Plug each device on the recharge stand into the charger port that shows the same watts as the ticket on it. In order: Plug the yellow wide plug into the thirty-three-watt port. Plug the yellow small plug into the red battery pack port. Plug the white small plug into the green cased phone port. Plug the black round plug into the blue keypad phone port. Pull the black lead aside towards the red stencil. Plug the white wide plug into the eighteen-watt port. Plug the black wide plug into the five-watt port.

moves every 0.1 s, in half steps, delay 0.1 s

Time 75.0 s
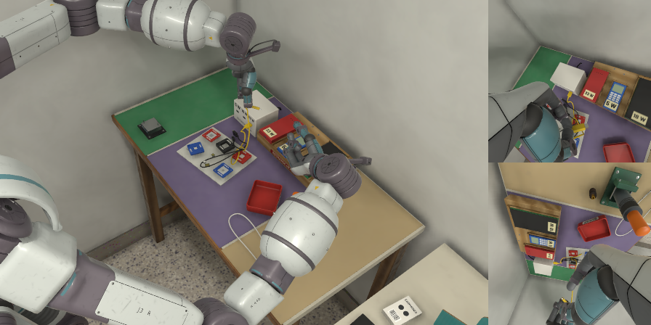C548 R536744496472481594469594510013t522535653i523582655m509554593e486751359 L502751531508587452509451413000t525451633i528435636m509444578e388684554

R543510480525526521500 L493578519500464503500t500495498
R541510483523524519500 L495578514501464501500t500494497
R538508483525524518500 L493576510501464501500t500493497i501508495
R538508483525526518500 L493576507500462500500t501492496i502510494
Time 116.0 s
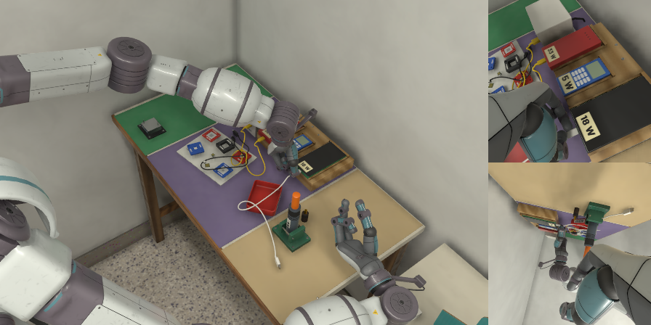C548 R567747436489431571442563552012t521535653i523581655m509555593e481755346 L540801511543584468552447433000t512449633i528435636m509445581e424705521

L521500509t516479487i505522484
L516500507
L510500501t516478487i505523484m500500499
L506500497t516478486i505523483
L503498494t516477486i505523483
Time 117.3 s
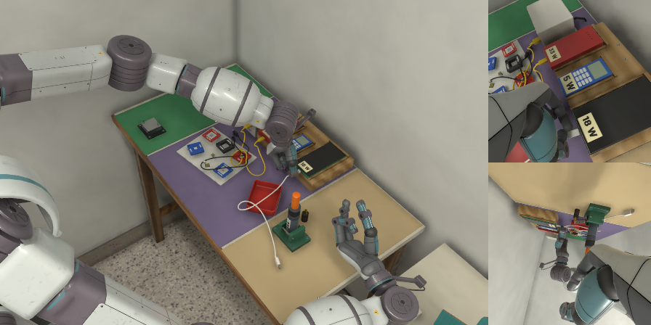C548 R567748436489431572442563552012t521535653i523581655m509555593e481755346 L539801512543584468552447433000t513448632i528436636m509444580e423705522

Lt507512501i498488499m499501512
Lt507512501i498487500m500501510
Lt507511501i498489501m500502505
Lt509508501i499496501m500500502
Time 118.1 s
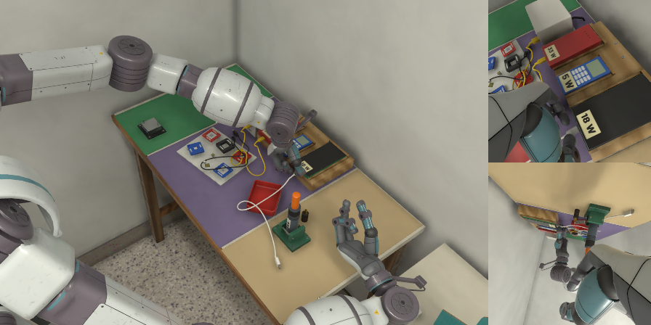C548 R567748436489431572442563552012t521535653i523581655m509555593e481756346 L540801511543584467551447432008t525462633i526421636m508446593e423705522

hold
L499498501
L489484503
L479466508501498501500
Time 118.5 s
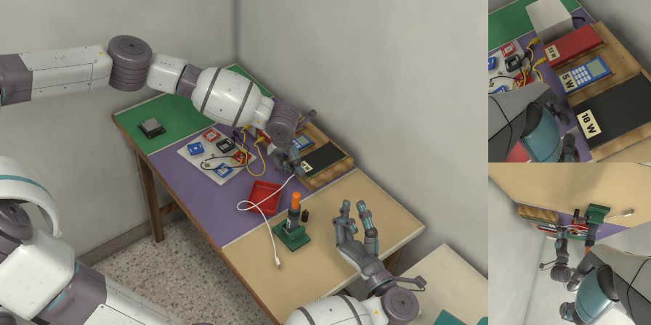C548 R567748436489431572442563552012t521535653i523581655m509555593e481755346 L539801511543584467551447432007t525461633i526422636m508446593e423705522

L468446511502490507500
L458434510503480514500
L451426511505474521500
L445430514506470525500
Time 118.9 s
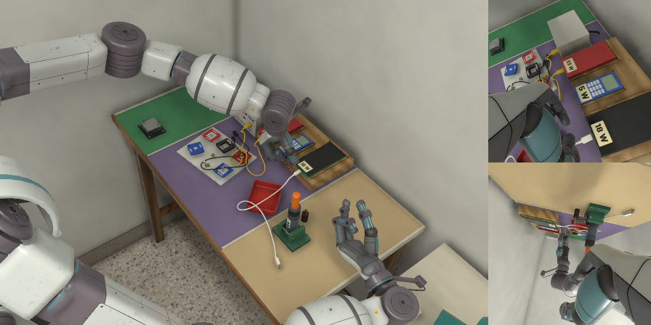C548 R567748436489431572442563552012t521535653i523581655m509555593e481755346 L531789513541587473561452437007t525461633i526422636m508446593e420698528

L433444525506470525500
L419462536509470525500
L414478545509470525500
L417488550511470527500
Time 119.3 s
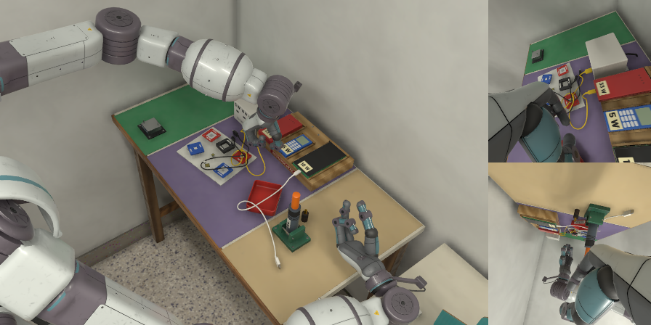C548 R567748436489431572442563552012t521535653i523581655m509555593e481755346 L514778520529595488582469452007t525461633i526422636m508446593e415690535

L424496554509470528500e488488513
L428506556511470527500
L437516558511470527500e503492500
L445532558512470528500e515496487
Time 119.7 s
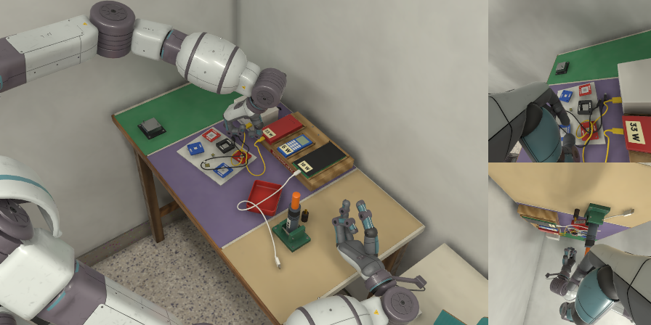C548 R567748436489431572442563552012t521535653i523581655m509555593e481756346 L499779531515599499593486468007t525461633i526422636m508446593e413689537

L462552549513470527500e536508465
L477572539513472524500e551528446
L489566526510478518500
L493550516509486514500
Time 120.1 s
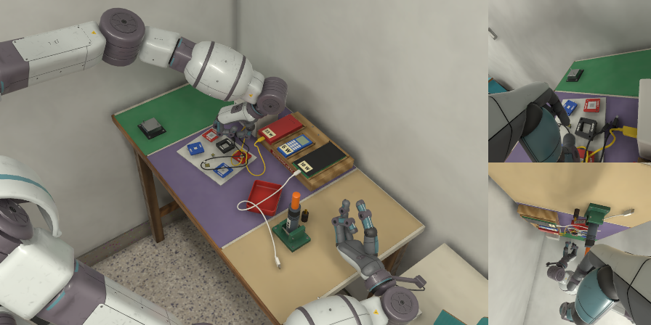C548 R567748436489431572442563552012t521535653i523581655m509555593e481756346 L491792542495599509599506489007t525461633i526422636m508446593e421693529

L496528507
L497510503504498501500
hold
L499502499500500500500
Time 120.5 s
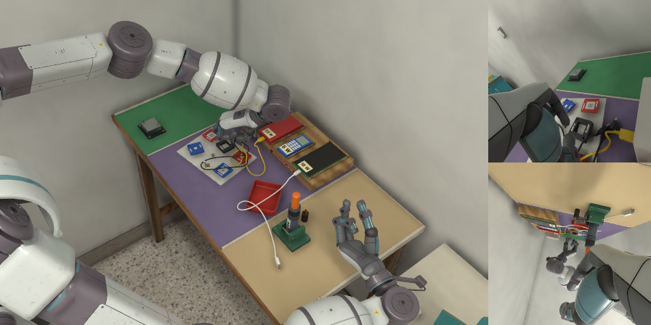C548 R567748436489431572442563552012t521535653i523581655m509555593e481755346 L490795543492599512599509492007t525461633i526422636m508446593e423696525

hold
L501502501i500502500
L505512510t499501500i500501500
L505526518t500499499i501503498m500500499
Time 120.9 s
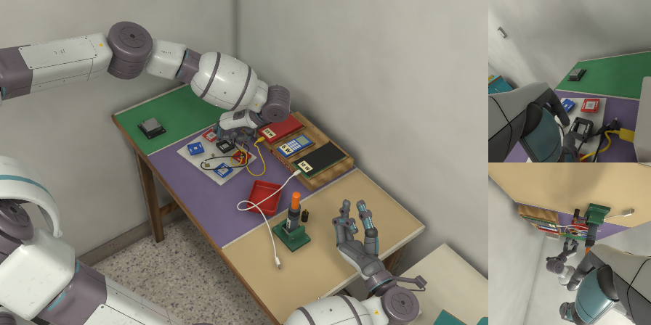C548 R567748436489431572442563552012t521535653i523581655m509555593e481756346 L490796543492599511599509492006t525461633i526423636m508446593e423697525

L505534518t499500500i500501500m500500501
L505534513i500501500
L503530506t500497499i500503499m500500499
L500524503t500499500i500501500m500499500
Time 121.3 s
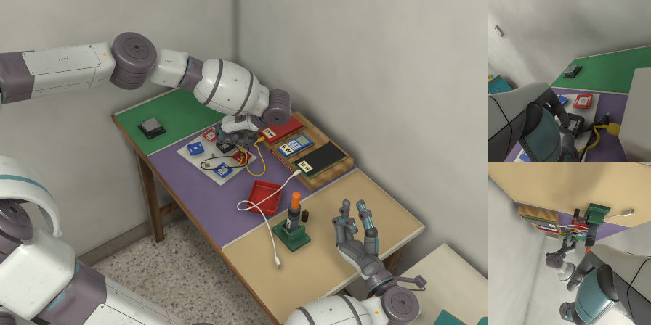C548 R567748436489431572442563552012t521535653i523581655m509555593e481756346 L491803546491599511599510492005t524461633i526424635m508446593e426702520

L499514501t500499500i500501500m500500499
Li500499501m500500501
hold
Li500499500
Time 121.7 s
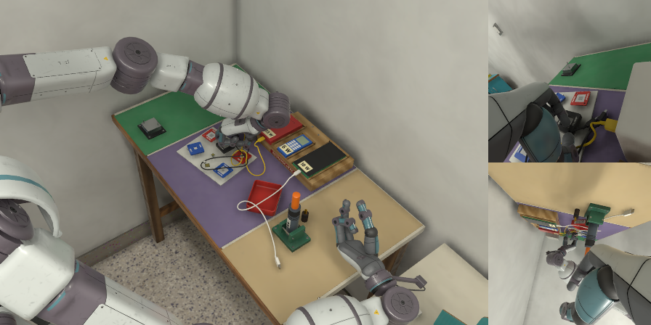C548 R567748436489431572442563552012t521535653i523581655m509555593e481756346 L491805546492599511599509492004t524460633i527425635m508446593e426704519

hold
hold
L501500499
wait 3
L500502500t500499500i500501500
L499502499t500495500i500505500
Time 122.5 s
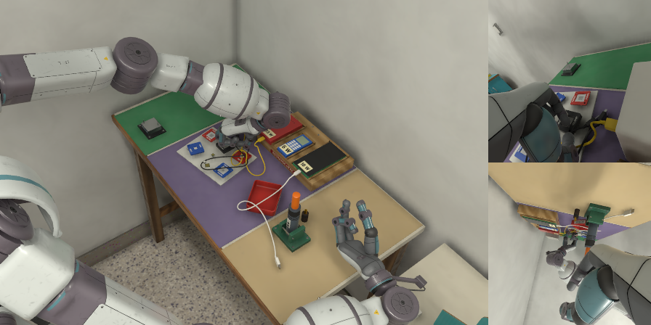C548 R567748436489431572442563552012t521535653i523581655m509555593e481756346 L491805546492599511599509492004t524460633i527424635m508446593e426704518

hold
L500500500i500505500
Lt500497500i500505500
Li500505500
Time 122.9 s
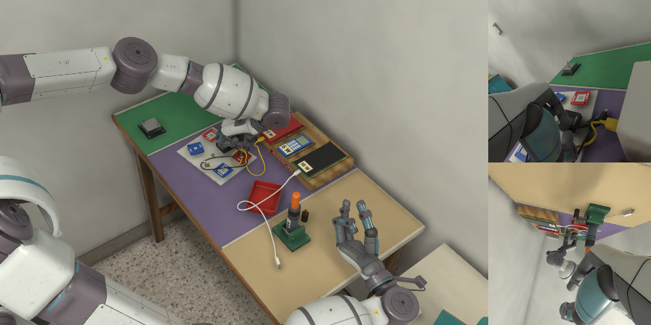C548 R567748436489431572442563552012t521535653i523581655m509555593e481756346 L491805546492599511599509492000t524455633i527429635m508446593e426704519

Lt500497500i500505500
Lt500496500i501505499
Lt500496500i501505499
Lt501496500
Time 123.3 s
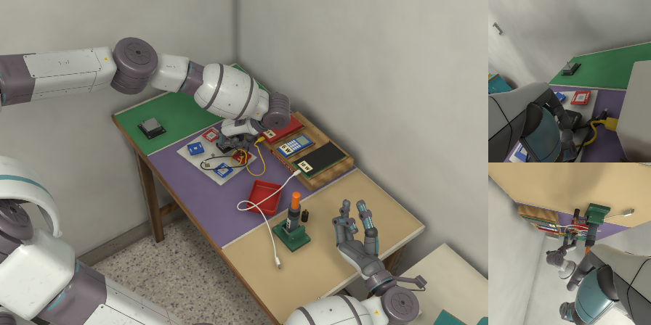C548 R567748436489431572442563552012t521535653i523581655m509555593e481756346 L491806546492599511599509492000t524452633i528435636m509446593e426704518

Lt500500499i500501499
Lt501497498i501504497m500500499
Lt501495497i501506496m500501496
L496494507i501505497
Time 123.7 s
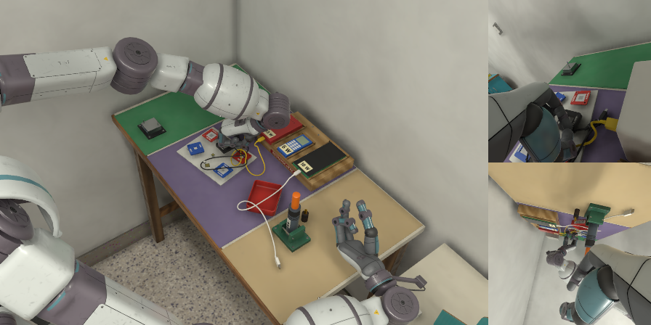C548 R567748436489431572442563552012t521535653i523581655m509555593e481756346 L491805546492599511599509492000t524452633i528435636m509446593e426704519

L490488513t501496498m500500496
L485486522i501504498m500500496
L481492526t500497499i500503498m500500496
L480494530m500500497
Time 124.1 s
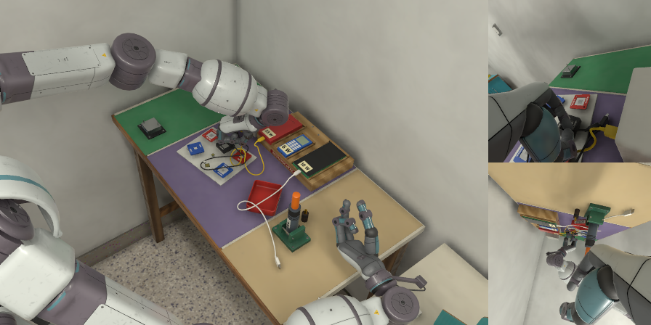C548 R567748436489431572442563552012t521535653i523581655m509555593e481756346 L490803548492599511599509492000t524452633i528436636m509446587e425702522

L482494530
L482494530m500499500
L484496523m500500501
L489496514m500500502
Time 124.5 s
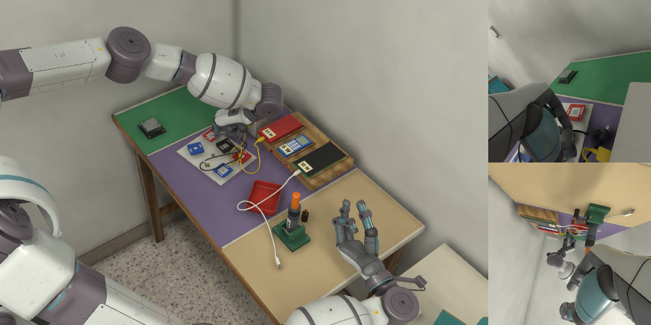C548 R567748436489431572442563552012t521535653i523581655m509555593e481756346 L485802555492599511599509492000t524452633i528435636m509446585e421701526

hold
hold
Lm500500501
hold
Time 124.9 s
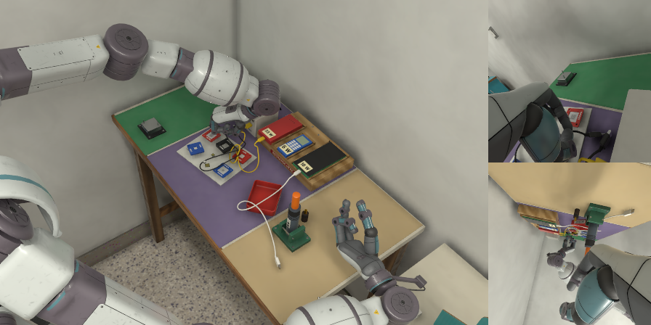C548 R567748436489431572442563552012t521535653i523581655m509555593e481756346 L484802557492599511599509492000t524452633i528435636m509446586e420700528

hold
L495496509500506500500
L488490516500512500500t501495498i501505497m500500499
L481486520500516500500t501493497i501507496m500500496
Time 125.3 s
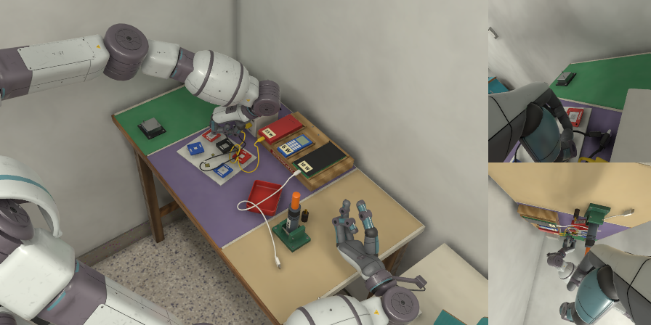C548 R567748436489431572442563552012t521535653i523581655m509555593e481756346 L484802557492599511599509491000t524452633i528435636m509446587e419700528

L478488520500518500500
L481488520500520500500m500500496
L482488522500520500500m500500497
L485492516500518500500m500499497
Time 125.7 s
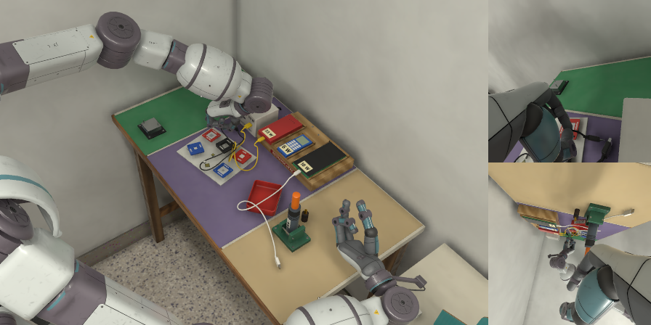C548 R567748436489431572442563552012t521535653i523581655m509555593e481756346 L480799562493599513597509478000t524452633i528435636m509446583e414695535

L486498512500516500500
L490504507500514500500m500499498
L492510506500512500500
L496512502500512500500
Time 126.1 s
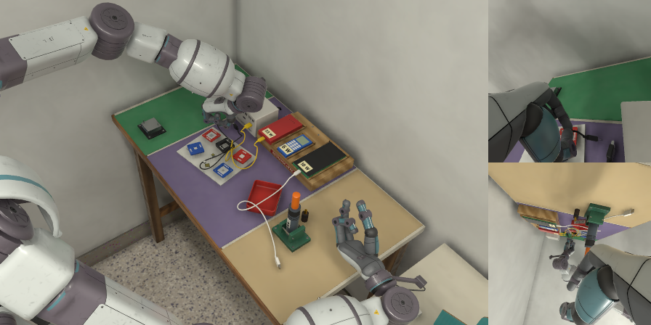C548 R567748436489431572442563552012t521535653i523581655m509555593e481756346 L477798564495599513594509466000t524452633i528435636m509445580e409692539

L497514500500514500500
L497514500500514500500
L494516500500512500500
L494516500500512500500
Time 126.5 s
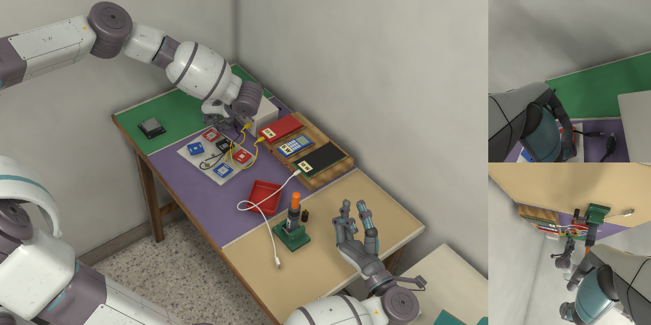C548 R567748436489431572442563552012t521535653i523581655m509555593e481756346 L476801564496599513590509457000t524452633i528435636m509445579e408692541

L494516500500512500500
L496514499500512500500
L496512502500510500500
L497508500499506499500
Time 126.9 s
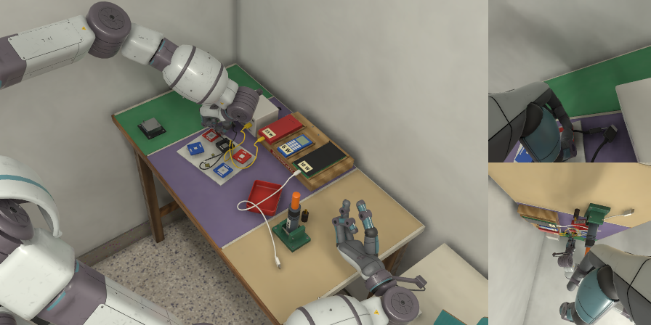C548 R567748436489431572442563552012t521535653i523581655m509555593e481756346 L475804565497599514586510449000t524452633i528435636m509445579e407692541

hold
hold
hold
hold
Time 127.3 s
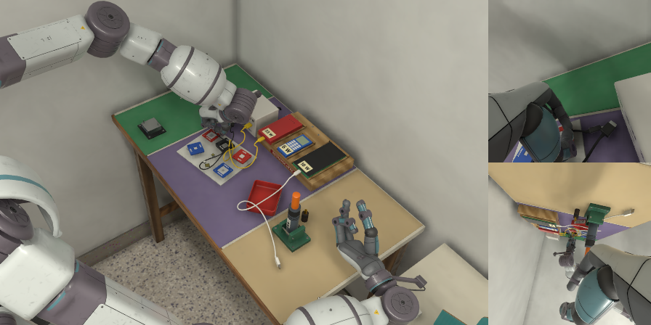C548 R567748436489431572442563552012t521535653i523581655m509555593e481756346 L475805565498599513584509447000t524452633i528435636m509445579e406692542

Lt501494497i501506496
Lt501499498i501500497m500501504
Lt500505499i499492499m500500507
Lt500509500i498488500m500502510
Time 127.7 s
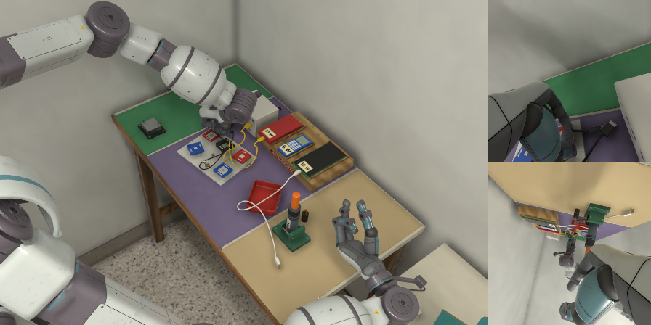C548 R567748436489431572442563552012t521535653i523581655m509555593e481756346 L475805565498599513584509447000t524452633i528435635m509445580e406692542

Lm500501509
Lm500500506
Lm500499503
hold
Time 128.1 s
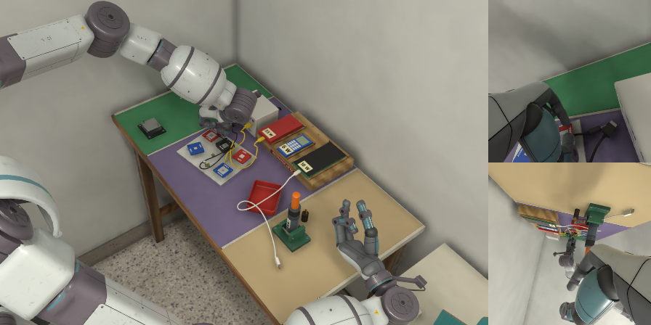C548 R567748436489431572442563552012t521535653i523581655m509555593e481756346 L475805565498599513584509447004t524460633i526423636m509446591e406692542

hold
hold
hold
L504500504496504502500
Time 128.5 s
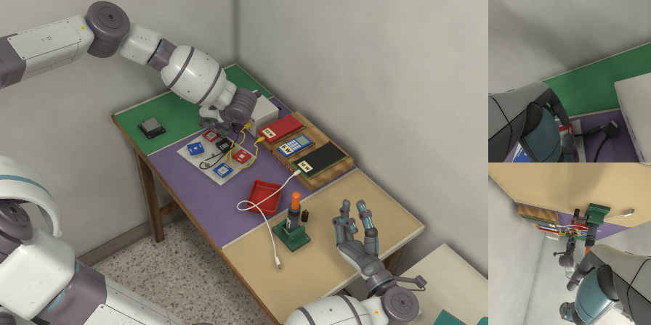C548 R567748436489431572442563552012t521535653i523581655m509555593e481756346 L475805565498599513584509447006t524461633i526423636m509446592e406692542

L509500508492506503500
L512500511489506503500
L512502511489506503500
L510500512489506503500
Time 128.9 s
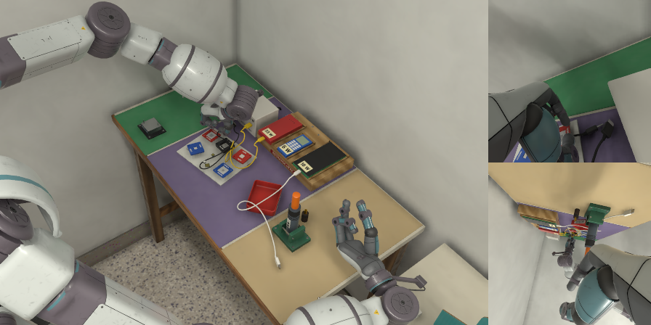C548 R567748436489431572442563552012t521535653i523581655m509555593e481756346 L476805566497600508582507444006t524461633i526423636m509446592e407692541

L510500512489506503500
L510506510489504503500
L510512510492504503500
L507518507
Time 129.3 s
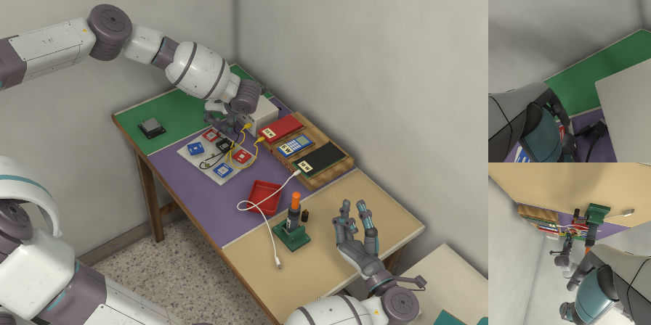C548 R567748436489431572442563552012t521535653i523581655m509555593e481756346 L479806568494600499580504440006t524461633i526423636m509446592e409695539

L506520505
hold
L501504501
hold
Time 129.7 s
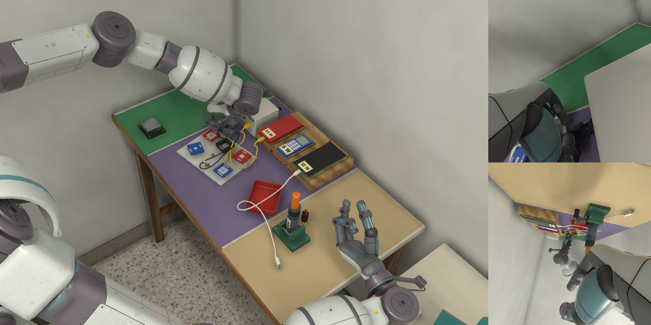C548 R567748436489431572442563552012t521535653i523581655m509555593e481756346 L480810569493600498579504439006t524461633i526423636m509446592e410697538

hold
Lt500498500i500502500
Lt501494500i501505500
Li501505500
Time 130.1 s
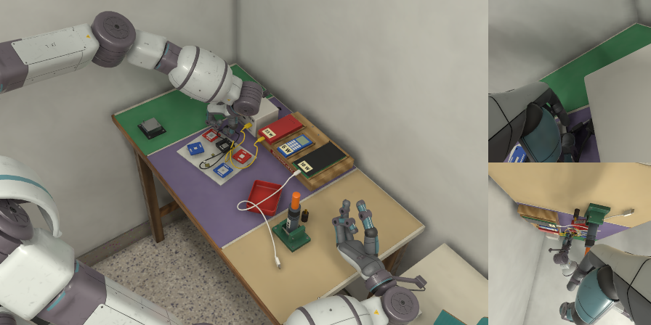C548 R567748436489431572442563552012t521535653i523581655m509555593e481756346 L480810569493600498579504439005t524460633i526423636m509446592e410697538

Lt500496500i501505500
Li500505500
Lt499498500i500505500
Lt500497500i501505500
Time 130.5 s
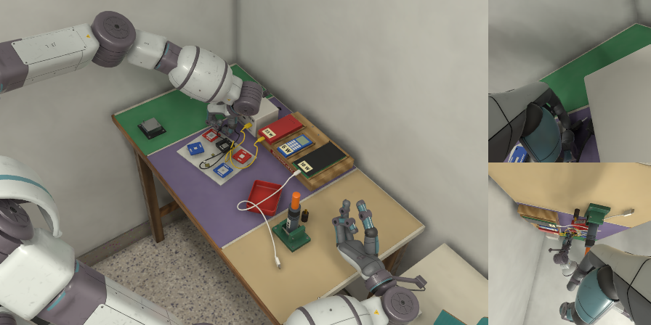C548 R567748436489431572442563552012t521535653i523581655m509555593e481756346 L480809569494600498579504439000t524455633i527430636m509446592e410697538

Lt500496500i500501500
Lt500495500
Lt500495499
Lt500495499
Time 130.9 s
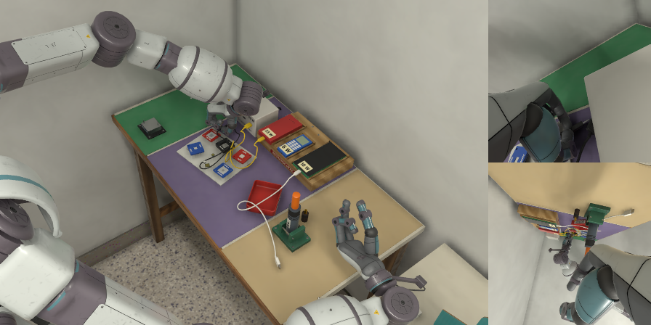C548 R567748436489431572442563552012t521535653i523581655m509555593e481756346 L480809569494600498579504439000t524452634i527432636m509446592e410697538

Lt500495499
Lt500495499
Lt500499499i500502499
Lt501497498i501505498m500500498
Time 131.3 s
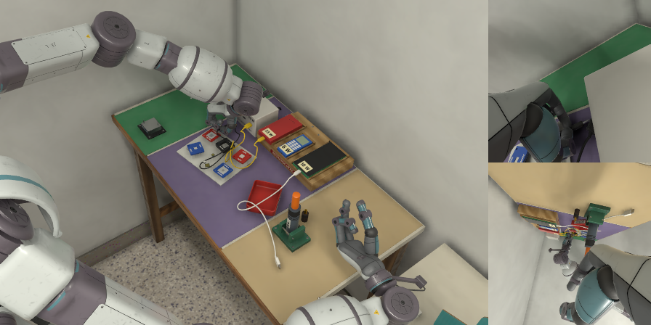C548 R567748436489431572442563552012t521535653i523581655m509555593e481756346 L480809569494600498579504439000t524449634i527431636m509446592e410697538

Lm500501496
hold
Lm500500496
Lm500500496
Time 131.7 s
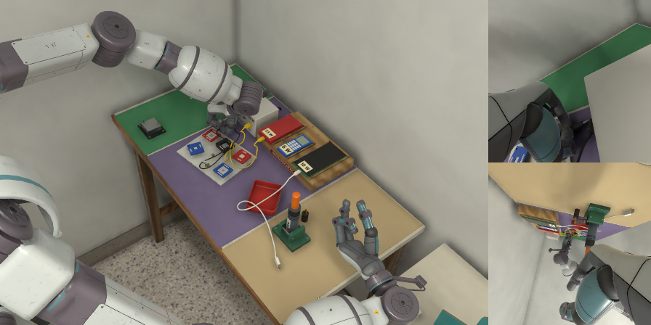C548 R567748436489431572442563552012t521535653i523581655m509555593e481756346 L480809569494600499579504439000t524449634i527432636m509446589e410697538

hold
Lm500500497
L500498500t501495497i501505497m500499497
L497480500t501493496i501507496
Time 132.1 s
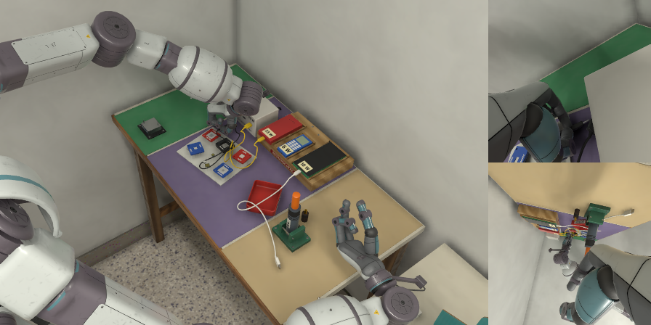C548 R567748436489431572442563552012t521535653i523581655m509555593e481756346 L480809569494600499579504439000t524449634i527432636m509446584e410697538

L497462497t501492495i501509495m500499497
L497448494m500499497
L500448486i502508496m500499497
L509440476t501493496i501506497
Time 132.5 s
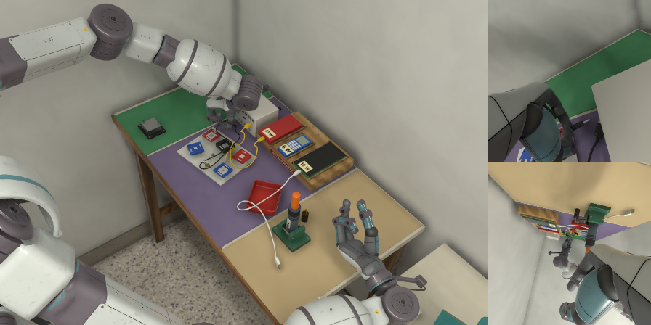C548 R567748436489431572442563552012t521535653i523581655m509555593e481755346 L479803568494600499579504439000t524449634i527433636m509445581e408692541

L519434463e504454504
L531430444497502497500t501492496i501507496e511452500
L539434430497506494500t501493497i501506497
L546452419497512486500t501496498i501504498m500501502
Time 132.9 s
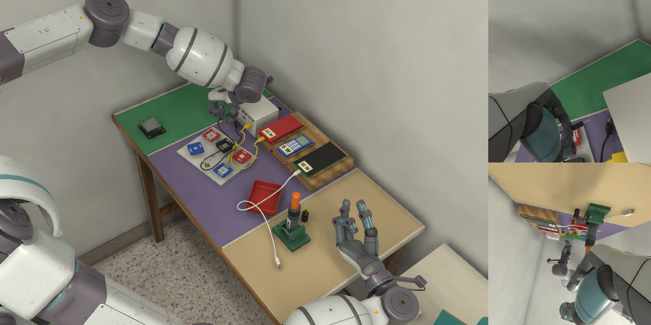C548 R567748436489431572442563552012t521535653i523581655m509555593e481756346 L484787559496600498579502438000t524449634i527433636m509444579e409680542

L550476415495518476500m500501504
L550494418494522472500m500501505
L553500421493522469500m500501505
L554510419493522469500t500495497
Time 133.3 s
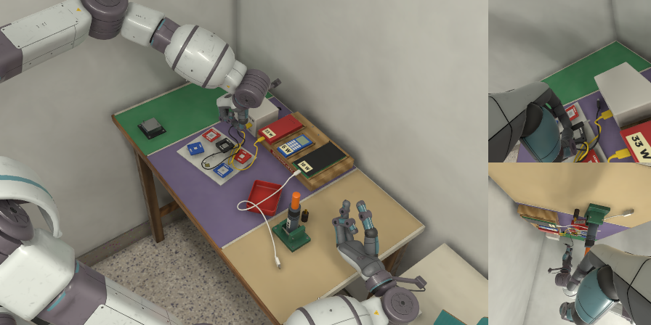C548 R567748436489431572442563552012t521535653i523581655m509555593e481756346 L494783543509599496571490430000t524450634i528432636m509445583e408678543

L554522419495522470500m500500502
L553544426495516479500
L551564438498508487500m500500501
L544572459
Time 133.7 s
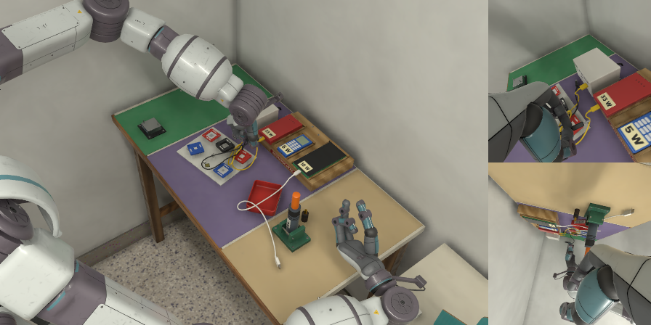C548 R567748436489431572442563552012t521535653i523581655m509555593e481756346 L507789525528596489556475421000t524450634i528432636m509446586e412683539

L539562479
L534544499499500499500
L527532509
L514516511
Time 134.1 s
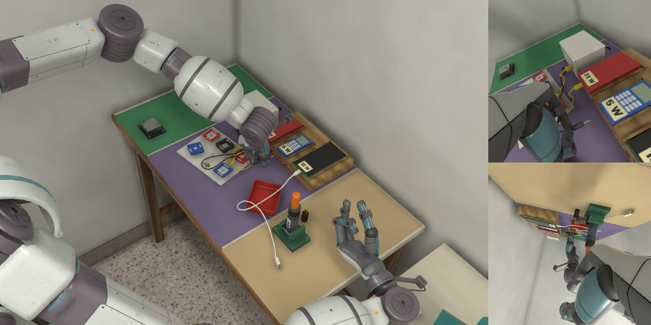C548 R568748436489431572442563552012t521535653i523581655m509555593e481756346 L515800521529595489555474421000t524450634i528432636m509446587e418690533

L504506504
hold
hold
hold
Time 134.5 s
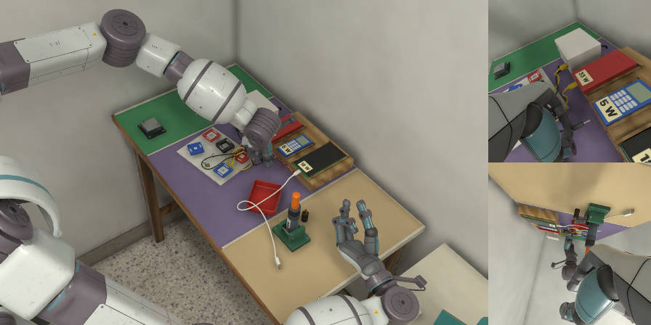C548 R567748436489431572442563552012t521535653i523581655m509555593e481756346 L517802522529595489555474421000t524450634i528432636m509446587e419692531

L507498507
L516496512
L517496514500498500500
L514498511
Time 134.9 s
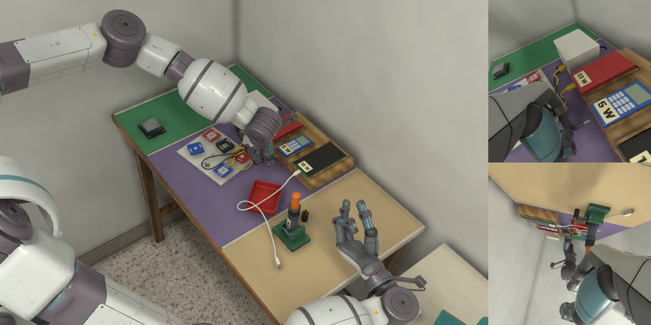C548 R567748436489431572442563552012t521535653i523581655m509555593e481756346 L518801524529595489555474421000t524450634i528432636m509446587e419692531

hold
hold
L500500500
hold
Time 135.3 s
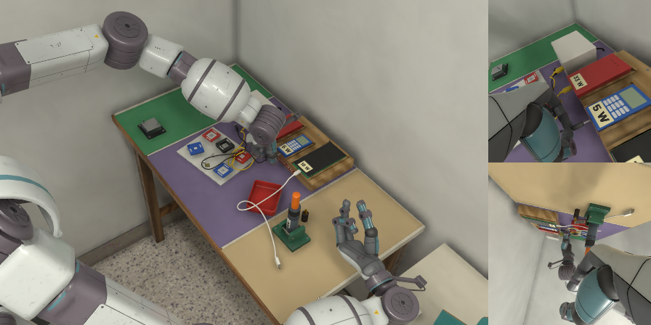C548 R567748436489431572442563552012t521535653i523581655m509555593e481756346 L520801525529595489556474421000t524450634i528432636m509446587e420692530

hold
L501498499
L503498500499500501500
L504498501
L506500503499500501500
L507500504
